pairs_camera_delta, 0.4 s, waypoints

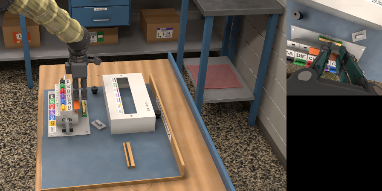R -237 -8 1688, -4 84 54, 17 54 -82, 21. Camera 1050, 4 -83 -55

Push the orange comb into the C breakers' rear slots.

position x=-2 y=+11 z=+6 grip=-9
